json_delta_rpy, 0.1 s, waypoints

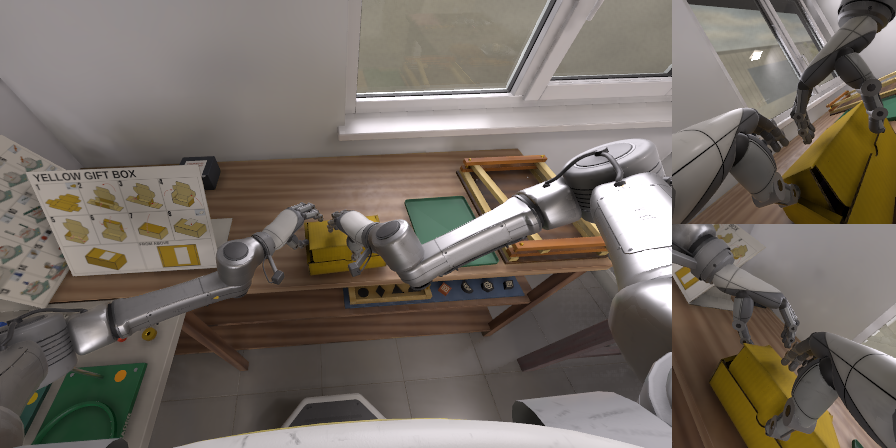R 538 -57 113, 22 11 -97, 86 45 25, 82, tips 11 2 134, 25 101 136, 7 100 135, -11 100 131. L 586 27 113, 41 -47 -78, -65 46 -61, 59, tips 12 -13 134, 25 -89 135, 6 -88 135, -11 -89 132. Base. Camera 131 -6 701, 62 -5 -78, -8 -100 0

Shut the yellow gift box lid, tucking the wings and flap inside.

{"right": {"position": {"x": -2.6, "y": -2.4, "z": -3.7}, "rotation": {"roll": 4.4, "pitch": -8.2, "yaw": -0.3}, "grip": 0.67, "thumb": {"thumb_x": 1.2, "thumb_y": 6.3, "thumb_z": 0.0}, "index": {"index_x": 0.0, "index_y": -6.5, "index_z": 0.0}, "middle": {"middle_x": 0.0, "middle_y": -5.0, "middle_z": 0.0}, "ring": {"ring_x": 0.0, "ring_y": -5.0, "ring_z": 0.0}}, "left": {"position": {"x": -0.9, "y": -2.1, "z": -15.7}, "rotation": {"roll": -0.1, "pitch": 0.1, "yaw": 0.5}, "thumb": {"thumb_x": 0.4, "thumb_y": 0.3, "thumb_z": 0.0}, "index": {"index_x": 0.0, "index_y": 0.8, "index_z": 0.0}, "middle": {"middle_x": 0.0, "middle_y": -0.6, "middle_z": 0.0}, "ring": {"ring_x": 0.0, "ring_y": -0.2, "ring_z": 0.0}}, "base": {"forward": -0.1, "left": 0.0, "turn_left": 0.0}}
